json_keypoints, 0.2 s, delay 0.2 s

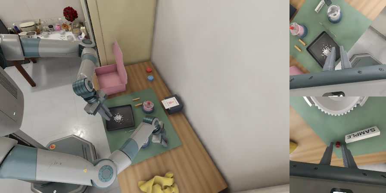R 802 -304 30, 39 -27 -88, 55 83 0, 30. L 498 -94 206, 29 -19 -94, -69 -72 -7, 15. Base. Camera 488 -554 989, 27 54 -80, 92 -38 6
{"right": {"points": [754.4, -272.6, 135.6, 788.0, -325.1, 30.1, 815.4, -283.8, 29.9]}, "left": {"points": [462.9, -71.5, 319.0, 485.9, -106.8, 205.2, 510.2, -81.2, 207.7]}, "base": [0.0, 0.0, 0.000]}

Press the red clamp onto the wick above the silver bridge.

{"right": {"points": [754.1, -272.9, 133.0, 788.0, -325.4, 27.6, 815.4, -284.1, 27.5]}, "left": {"points": [462.8, -71.6, 318.9, 485.9, -106.9, 205.2, 510.2, -81.3, 207.7]}, "base": [0.2, 0.0, 0.000]}
